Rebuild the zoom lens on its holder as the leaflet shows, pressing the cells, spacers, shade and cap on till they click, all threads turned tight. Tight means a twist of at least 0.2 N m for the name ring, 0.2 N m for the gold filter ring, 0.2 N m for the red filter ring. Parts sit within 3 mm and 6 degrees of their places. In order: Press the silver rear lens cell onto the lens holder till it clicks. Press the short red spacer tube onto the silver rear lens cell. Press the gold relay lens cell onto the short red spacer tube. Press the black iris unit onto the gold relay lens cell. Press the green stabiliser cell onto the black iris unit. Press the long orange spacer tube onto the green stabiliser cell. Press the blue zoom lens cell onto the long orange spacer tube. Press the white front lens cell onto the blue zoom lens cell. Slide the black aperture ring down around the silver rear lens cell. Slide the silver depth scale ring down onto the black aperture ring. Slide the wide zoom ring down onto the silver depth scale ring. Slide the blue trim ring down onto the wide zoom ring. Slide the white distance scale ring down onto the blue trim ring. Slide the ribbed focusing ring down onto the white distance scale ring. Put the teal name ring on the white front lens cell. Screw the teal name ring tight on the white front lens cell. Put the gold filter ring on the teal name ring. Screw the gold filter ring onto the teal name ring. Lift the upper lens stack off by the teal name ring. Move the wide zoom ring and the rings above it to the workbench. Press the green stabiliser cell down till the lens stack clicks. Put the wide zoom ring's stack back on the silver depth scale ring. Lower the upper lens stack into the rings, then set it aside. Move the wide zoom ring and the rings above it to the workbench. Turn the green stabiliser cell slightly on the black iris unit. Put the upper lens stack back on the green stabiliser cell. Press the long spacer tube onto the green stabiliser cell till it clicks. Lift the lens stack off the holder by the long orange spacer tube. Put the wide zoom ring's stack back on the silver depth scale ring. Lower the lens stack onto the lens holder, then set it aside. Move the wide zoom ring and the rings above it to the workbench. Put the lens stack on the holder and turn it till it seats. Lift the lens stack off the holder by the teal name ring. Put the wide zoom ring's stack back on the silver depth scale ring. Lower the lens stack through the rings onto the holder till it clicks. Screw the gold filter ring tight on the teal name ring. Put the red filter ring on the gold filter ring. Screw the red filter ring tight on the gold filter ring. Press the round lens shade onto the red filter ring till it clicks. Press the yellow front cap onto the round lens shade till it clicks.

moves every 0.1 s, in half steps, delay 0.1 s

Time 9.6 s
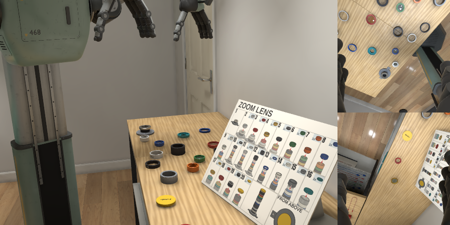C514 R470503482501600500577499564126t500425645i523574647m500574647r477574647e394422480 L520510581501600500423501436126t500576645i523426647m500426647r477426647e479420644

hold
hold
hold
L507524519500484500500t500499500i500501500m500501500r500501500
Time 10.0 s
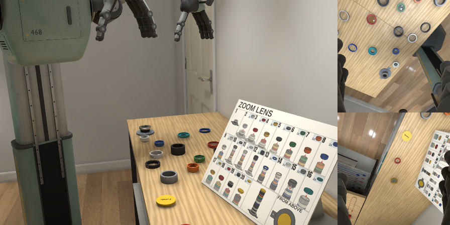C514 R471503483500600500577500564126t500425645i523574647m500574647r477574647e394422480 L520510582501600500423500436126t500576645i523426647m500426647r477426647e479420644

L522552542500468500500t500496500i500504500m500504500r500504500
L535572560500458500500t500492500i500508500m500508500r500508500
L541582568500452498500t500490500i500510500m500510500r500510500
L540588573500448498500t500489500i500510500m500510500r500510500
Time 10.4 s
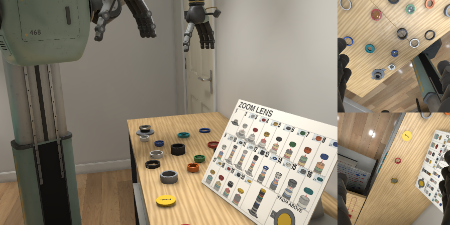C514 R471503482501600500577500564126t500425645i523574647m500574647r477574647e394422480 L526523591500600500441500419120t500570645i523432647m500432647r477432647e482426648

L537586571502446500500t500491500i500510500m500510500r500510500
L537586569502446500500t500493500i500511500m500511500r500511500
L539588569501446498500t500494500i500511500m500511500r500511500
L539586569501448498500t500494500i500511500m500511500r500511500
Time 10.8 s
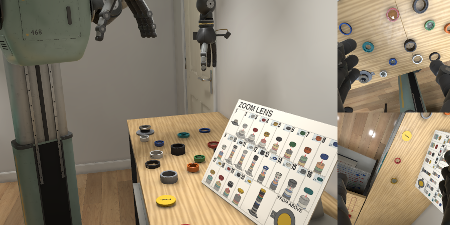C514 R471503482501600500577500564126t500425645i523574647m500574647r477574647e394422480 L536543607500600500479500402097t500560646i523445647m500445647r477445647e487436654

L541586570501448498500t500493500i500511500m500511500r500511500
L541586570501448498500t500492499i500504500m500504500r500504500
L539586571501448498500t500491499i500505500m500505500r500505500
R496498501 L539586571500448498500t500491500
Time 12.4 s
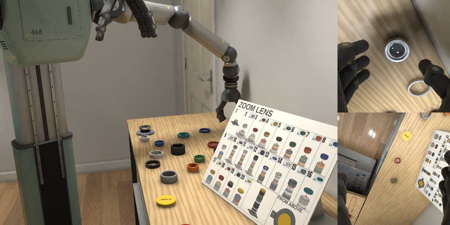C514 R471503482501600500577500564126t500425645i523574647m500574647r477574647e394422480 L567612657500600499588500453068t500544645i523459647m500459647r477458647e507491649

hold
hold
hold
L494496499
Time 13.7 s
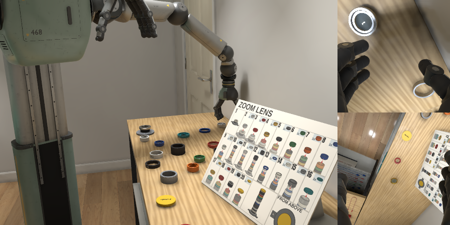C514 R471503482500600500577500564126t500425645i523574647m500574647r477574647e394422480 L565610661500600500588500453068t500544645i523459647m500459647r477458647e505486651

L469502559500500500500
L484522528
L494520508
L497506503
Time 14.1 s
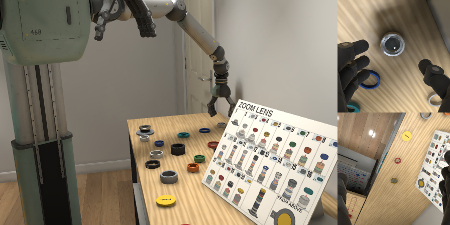C514 R471502483501600500577500564126t500425645i523574647m500574647r477574647e394422480 L559611675500600500589500454068t500544645i523459647m500459647r477458647e504484653

hold
hold
hold
hold
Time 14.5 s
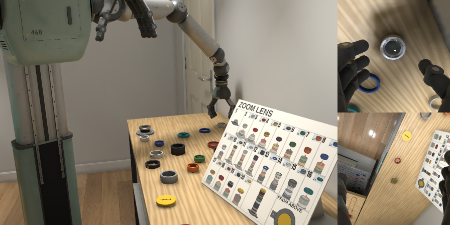C514 R471503482500600500577500564126t500425645i523574647m500574647r477574647e394422480 L559612675500600500589500454068t500544645i523459647m500459647r477458647e504485653

L498530500t500497500i500503500m500503500r500503500
L502558500500502500500i500502500m500502500r500502500
L500552498t500489499i500506500m500506500r500506500
L498528500t500498500i500501500m500501500r500502500
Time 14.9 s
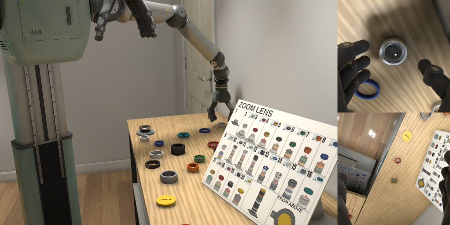C514 R471503482501600500577500564126t500425645i523574647m500574647r477574647e394422480 L559618675500600500588500453065t500543645i523460647m500460647r477459647e505493651

L496510501t500494499i500504499m500504499r500504499
Lt500502500i500499500m500499500r500499500
Lr500499500
hold
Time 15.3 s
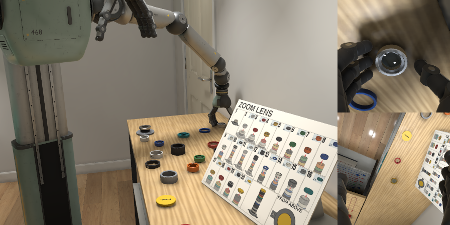C514 R471503482500600500577500564126t500425645i523574647m500574647r477574647e394422480 L559623675500600500588500453056t500537645i523463646m500463646r477463646e504498650

Lt500499500i500502500m500502500r500502500
L498502500t500496500r500502500
L496506501t500499500i500501500m500501500r500501500
L496506499t500497500i500502500m500502500r500502500
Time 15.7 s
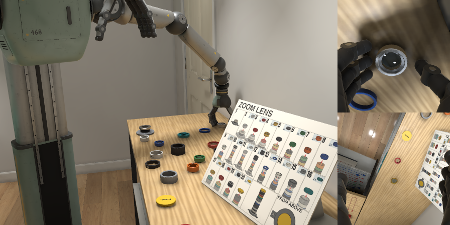C514 R471503482501600500577500564126t500425645i523574647m500574647r477574647e394422480 L559623676500600500588500453057t500538645i523463647m500463647r477463647e504498650

L496504499t500501500i500501500m500501500r500501500
L496496499
Lt500501500
hold
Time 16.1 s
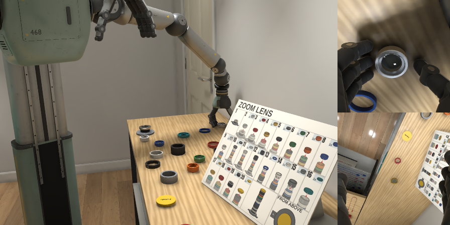C514 R471503482501600500577500564126t500425645i523574647m500574647r477574647e394422480 L559623675500600500588500453055t500537645i523464647m500464647r477464647e504499650

L496498501
hold
Li500499500
Lt500498500i500502500m500502500r500502500
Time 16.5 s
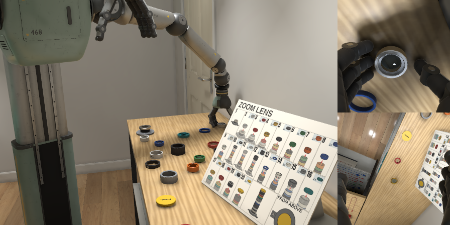C514 R471503482500600500577500564126t500425645i523574647m500574647r477574647e394422480 L559624676500600500588500453055t500538645i523465647m500464647r477464647e504499650

L496492501i500501500m500501500r500501500
L496488501t500491499i500505499m500504499r500504499
L496490501t500497500i500503500m500503500r500503500
Lt500495500i500506500m500506500r500506500
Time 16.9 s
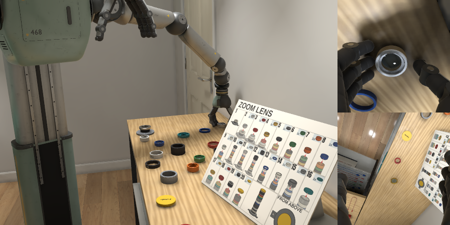C514 R471503482501600500577500564126t500425645i523574647m500574647r477574647e394422480 L559622676500600500588500453052t500535645i523466647m500466647r477465646e504498650

Lt500494500i500507500m500508500r500508500
Lt500491500i500510500m500511500r500510500
Lt500497500i500501500m500501500r500501500
Lt500487496i500505498m500506498r500504498
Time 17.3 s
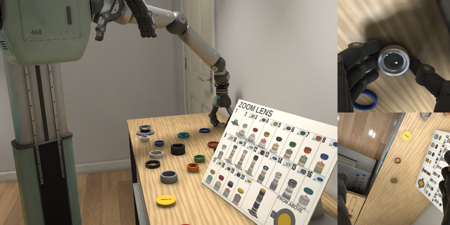C514 R471503482501600500577500564126t500425645i523574647m500574647r477574647e394422480 L559622676500600500588500453041t500530645i523472646m500471647r477472646e504498650

Lt500477491i500508497m500513496r500508497
Lt500473489i500512496m500517495r500512496
Lt500475490i500512497m500523494r500512498
Li500513497m500526493
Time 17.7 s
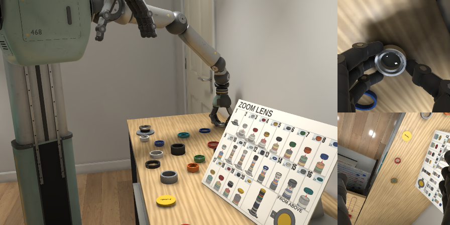C514 R471503482501600500577500564126t500425645i523574647m500574647r477574647e394422480 L559622676500600500588500453037t500523643i523478645m500468647r477481644e504498650

Lt500483494i500509498m500523494r500502500
Lt500485495i500507498m500522494r500501500
L496490499
L489460498t500484495m500521495r500501500
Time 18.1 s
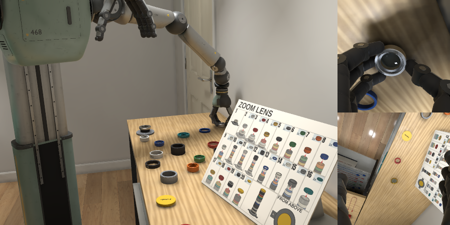C514 R471503482501600500577500564126t500425645i523574647m500574647r477574647e394422480 L559622676500600500588500453037t500524643i523479645m500469647r477482644e504498650

L475432500
L437432494t500482494i500508498m500522494r500502499
L402448486t500484495i500507499m500521495r500501500
L384460480t500482494i500507498m500521494r500502499
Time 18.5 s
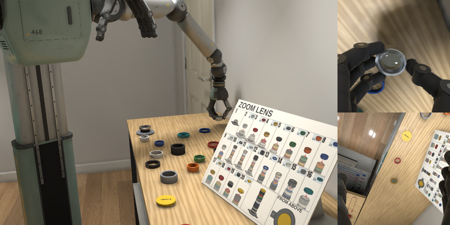C514 R471503483500600500577500564126t500425645i523574647m500574647r477574647e394422480 L553612675500600501588500453037t500524644i523479645m500469647r477482645e504480654

L376470480
L374480481t500483495i500506498m500520495r500501500
L376486480e484458504
L376486480
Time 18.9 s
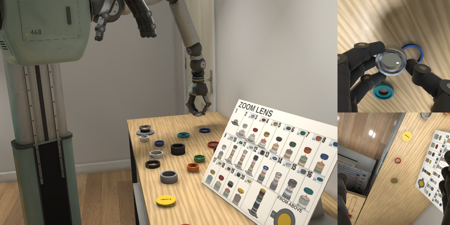C514 R471503482501600500577500564126t500425645i523574647m500574647r477574647e394422480 L527605671501600501588500453037t500524644i523479645m500470647r477483644e501461654

L376484480
L372484481500498500500
L376486480
L376486480
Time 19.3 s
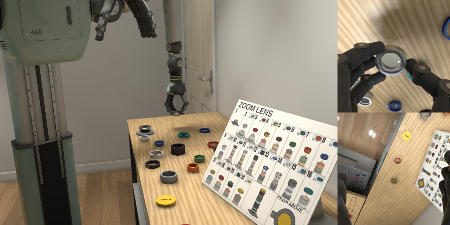C514 R471503482500600500577500564126t500425645i523574647m500574647r477574647e394422480 L500602666501600501588500453037t500524644i523479645m500469647r477482645e498454654

L378488480
L380492481
L385496484
L406506485
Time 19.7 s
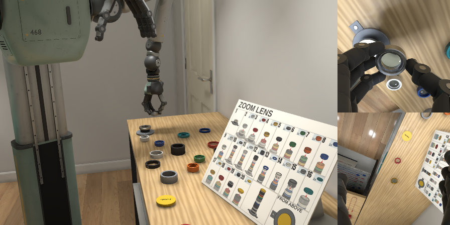C514 R471503482501600500577500564126t500425645i523574647m500574647r477574647e394422480 L474600662500600501588500453037t500524644i523479645m500469647r477482645e499456654

L432516489
L462514495
hold
hold
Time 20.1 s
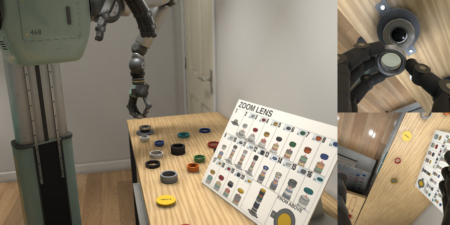C514 R471503482501600500577500564126t500425645i523574647m500574647r477574647e394422480 L459602660500600500588500453037t500524644i523479645m500469647r477482645e500467656

hold
hold
hold
L496500501
hold
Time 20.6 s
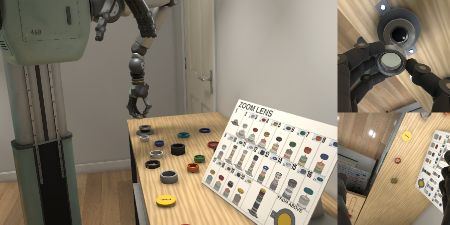C514 R471503482501600500577500564126t500425645i523574647m500574647r477574647e394422480 L459602660500600500588500453037t500524644i523479645m500469647r477482645e500467656

L498500500
hold
hold
L507504504501500506500
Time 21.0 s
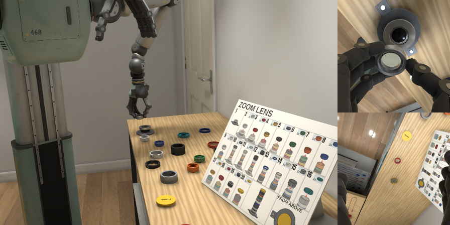C514 R471503482501600500577500564126t500425645i523574647m500574647r477574647e394422480 L459603660500600500588500453037t500524644i523479645m500469647r477482645e500467657

L517512510502500510500
L520520514503500505500t500483494i500507498m500522494r500502499
L517526512t500484494i500506498m500521494
L510530508
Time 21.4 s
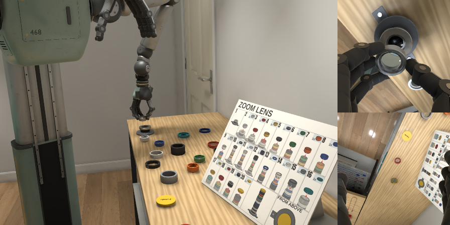C514 R471503482501600500577500564126t500425645i523574647m500574647r477574647e394422480 L463606662496600502588504453037t500524644i523479645m500469647r477483644e500466656

L503528503r500501499
L498522500
L498514500
L498512499
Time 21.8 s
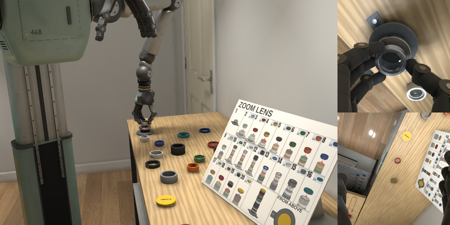C514 R471503483501600500577500564126t500425645i523574647m500574647r477574647e394422480 L464612663496600502588505453037t500524644i523479645m500469647r477483644e501472657

L498510500
L498506500
L496504501t500488496i500505499m500516496r500501500
Lt500496499i500502500m500505499
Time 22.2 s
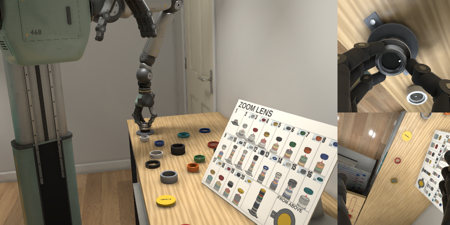C514 R471503482501600500577500564126t500425645i523574647m500574647r477574647e394422480 L464614662496600502588504453037t500524644i523479645m500469647r477483644e501474657

Lt500501500i500499500m500499500r500499500
hold
Li500499500m500499500r500498500
Lt500501500i500499500r500498500
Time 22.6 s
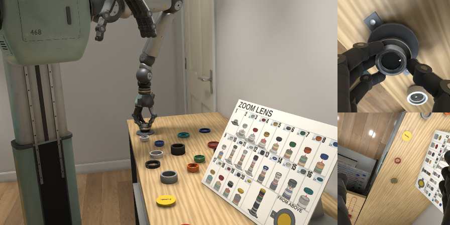C514 R471503482501600500577500564126t500425645i523574647m500574647r477574647e394422480 L464615663496600502588504453042t500526644i523478646m500467647r477481644e501474657

Lt500503500i500497500m500497500r500496500
Lt500504500i500495500m500496500r500495500
Lt500504500i500495500r500495500
Li500496500m500499500r500496501
Li500497500m500502499r500495501
L496488501498500499500i500498501m500503500r500495502
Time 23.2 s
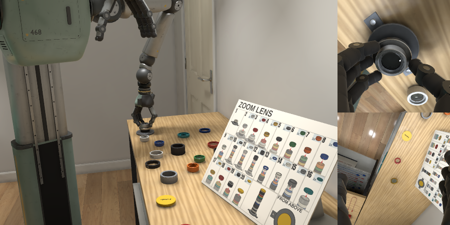C514 R471503482501600500577500564126t500425645i523574647m500574647r477574647e394422480 L464615663496600502588505453049t500530644i523473646m500464647r477476644e501475657

L494480501497500497500t500500501i500500501m500502500
L495478503499500496500i500500501m500504500
L495482503t500498500i500502500m500507500r500501501
L495490503t500495500i500505500m500510500r500504501
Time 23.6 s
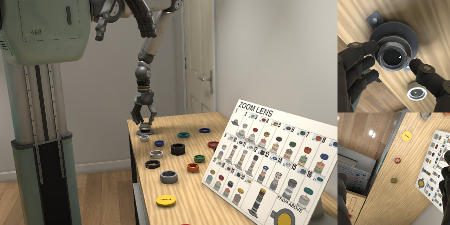C514 R471503482501600500577500564126t500425645i523574647m500574647r477574647e394422480 L464612663497600501588503453047t500531645i523471646m500466647r477472646e501472657

Lt500495500m500507500
Lt500495500i500505500m500505500r500505500
L498502500t500495500i500504500m500504500r500505500
L498506500t500493498i500503499m500504499r500504499
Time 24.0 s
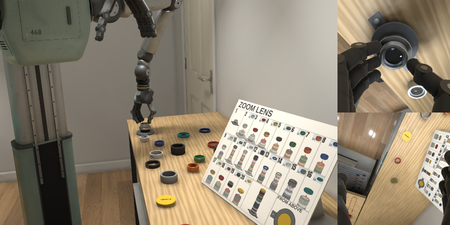C514 R471503482501600500577500564126t500425645i523574647m500574647r477574647e394422480 L463611663498600501588503453034t500527645i523475647m500475647r477475647e501472657

L498508499t500499500i500501500m500501500r500502500
L498508499t500497499i500502499m500502499r500502499
L500508498t500493498i500504499m500504499r500505499
L500510498t500492498
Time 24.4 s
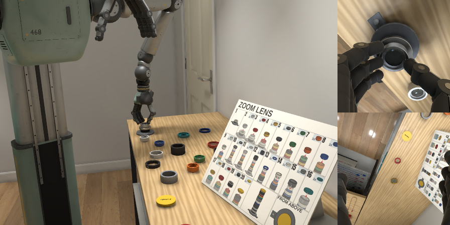C514 R471503482501600500577500564126t500425645i523574647m500574647r477574647e394422480 L463612663498600501588503453027t500523644i523478646m500478646r477479647e501473657

L500512498t500492498m500505500
L500514498
L500514498t500496499m500504500
Lt500497499i500499500r500499500
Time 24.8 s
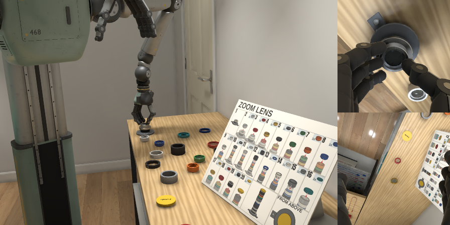C514 R471503482501600500577500564126t500425645i523574647m500574647r477574647e394422481 L463612663497600502588503453024t500520644i523482645m500478645r477483646e501473657

Lt500498500i500499501m500503501
Lt500499500r500498500
Lr500499500
L500512498
L500500498
L498486499
L496478499t500498500
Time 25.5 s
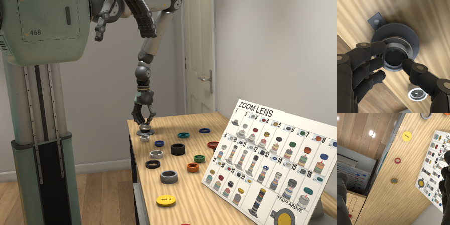C514 R471503482501600500577500564126t500425645i523574647m500574647r477574647e394422481 L463612663497600502588503453024t500520644i523481646m500479645r477482646e501473657

L497472497t500505502i500497501m500497501r500496501
L507466478497500497500t500509502i500493501m500493501r500492501e492462500
L518462455497500495500t500512501i500490500m500490500r500489501e491446498
L531472425t500513500i500488500m500489500r500488500e489454496
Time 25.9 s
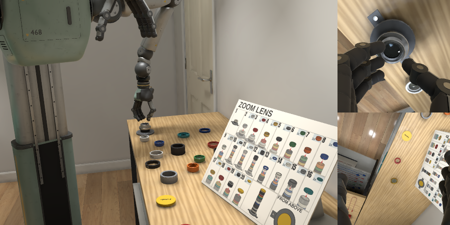C514 R471503482500600500577500564126t500425645i523574647m500574647r477574647e394422480 L464606661499600500588501453026t500522645i523478647m500478647r477479646e500467656

L542488402t500513500i500488500m500488500r500488500
L548498392t500511500i500490500m500490500r500490500
L547502394i500493500m500493500r500493500
L546506392
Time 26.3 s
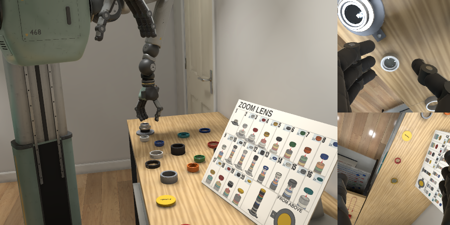C514 R471503482501600500577500564126t500425645i523574647m500574647r477574647e394422481 L473603641500600500588500453053t500536645i523465647m500465647r477465647e499459656

L544506389
L541506387
L537506386
L533506389
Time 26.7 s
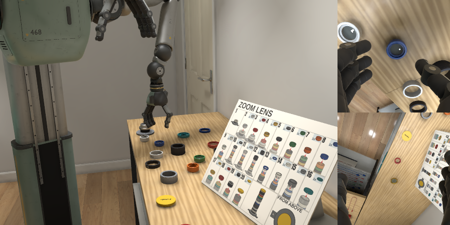C514 R471503482501600500577500564126t500425645i523574647m500574647r477574647e394422480 L484604617500600499588499453060t500540645i523462647m500462647r477462647e501467655

L533506387502500501500
L533506387
L530504386
L527506387
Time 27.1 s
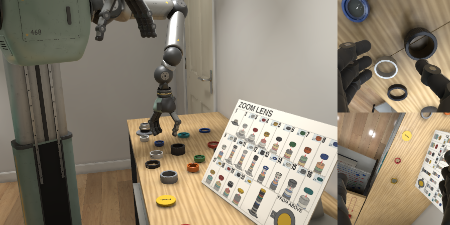C514 R471503482501600500577500564126t500425645i523574647m500574647r477574647e394422480 L492605591500600499589500453060t500540645i523462647m500462647r477462647e506488650

L524506383e524600418
L517504383e522586402
L513504382e524564392
L509506381500502498500e527536380
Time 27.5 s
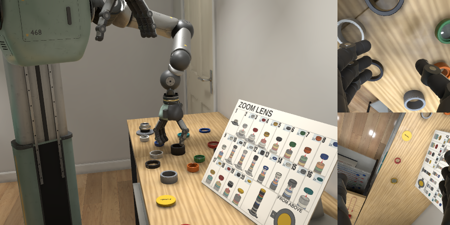C514 R471503482501600500577500564126t500425645i523574647m500574647r477574647e394422481 L498607566499600500589500454060t500540645i523462647m500462647r477462647e511509633

L507506383e526512377
L505504384e523494371
L505504384e516484369
L505504384e506480371
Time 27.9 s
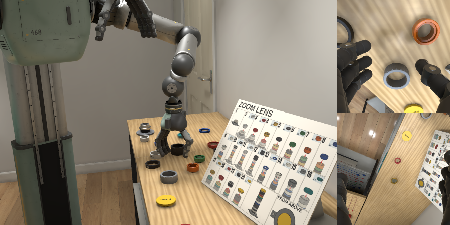C514 R471503482500600500577500564126t500425645i523574647m500574647r477574647e394422480 L500608542500600500588500453060t500540645i523462647m500462647r477462647e517513606

L502502380e493490374
L498502381e478502382
L495506382
L491506383500500498500
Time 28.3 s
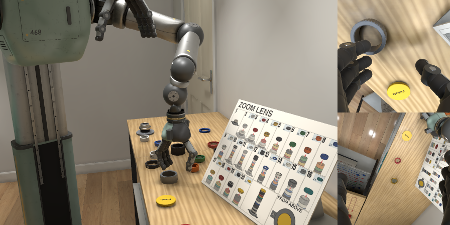C514 R471503482500600500577500564126t500425645i523574647m500574647r477574647e394422481 L501609512499600500588500453060t500540645i523462647m500462647r477462647e516511579

L488506381
L489510385
L492512395
L492510414
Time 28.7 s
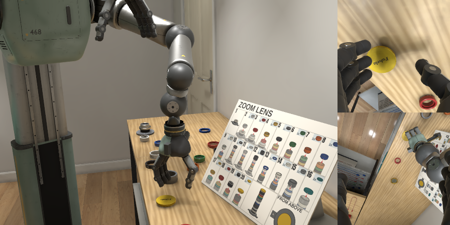C514 R471503482500600500577500564126t500425645i523574647m500574647r477574647e394422481 L499611490499600500588501453060t500540645i523462647m500462647r477462647e504512554

L493510438
L497506470
L498500492
L499498504498500499500
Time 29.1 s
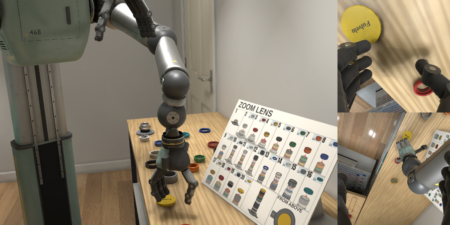C514 R471503482501600500577500564126t500425645i523574647m500574647r477574647e394422481 L498614472499600501588501453060t500540645i523462647m500462647r477462647e491512539

hold
hold
hold
hold
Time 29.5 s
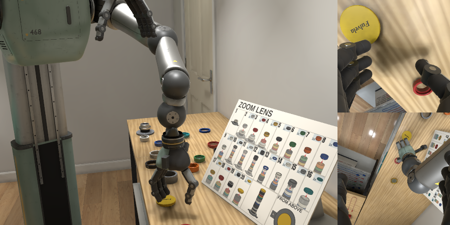C514 R471503482501600500577500564126t500425645i523574647m500574647r477574647e394422481 L498614472500600500588500453060t500540645i523462647m500462647r477462647e492512540

hold
hold
hold
B503498500
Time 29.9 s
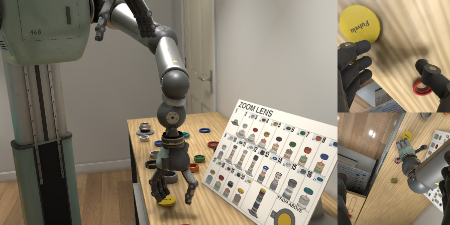C514 R471503482501600500577500564126t500425645i523574647m500574647r477574647e394422481 L498614472500600500588500453060t500540645i523462647m500462647r477462647e492512540

B512494500
B523488501
B532484501
B536481501
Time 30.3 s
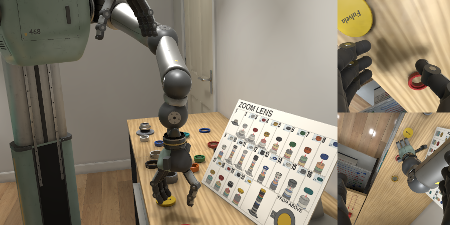C514 R472502477501600499577500564126t500425645i523574647m500574647r477574647e395422475 L500614466500600499588500453060t500540645i523462647m500462647r477462647e493512534

B536481501
B530485501
B520490501
hold
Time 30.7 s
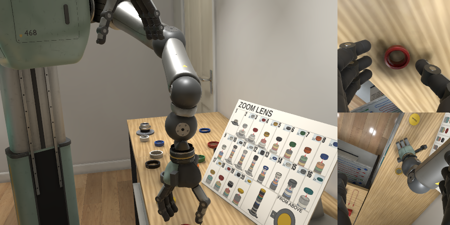C514 R477503457500600501577499564126t500425645i523574647m500574647r477574647e399422459 L504615448500600500588500453060t500540645i523462647m500462647r477462647e497512518

hold
hold
hold
hold
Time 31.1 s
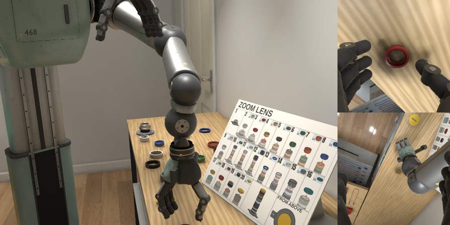C514 R476502461501600499577500564126t500425645i523574647m500574647r477574647e399421457 L503614450500600499588500453060t500540645i523462647m500462647r477462647e498512517

hold
hold
hold
hold
